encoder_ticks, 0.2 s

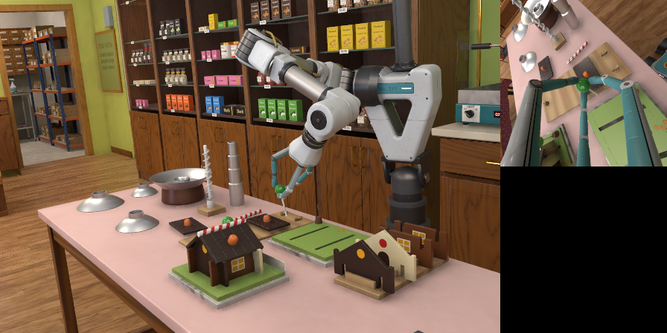R joints 120 15 -120 110 114 -104 -13, 480 -163 129, -18 -66 -73, -18 75 -64, 23, tips 0 -18 199, 15 9 199, -17 10 199. Torso joints 278. Base. Camera 1569 654 502, -75 -63 -22, -63 77 -8
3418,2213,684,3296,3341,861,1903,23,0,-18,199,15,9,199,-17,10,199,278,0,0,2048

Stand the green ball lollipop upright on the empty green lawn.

3428,2056,662,3219,3482,823,1942,9,0,-5,195,-2,-1,193,-1,-2,192,278,0,0,2048
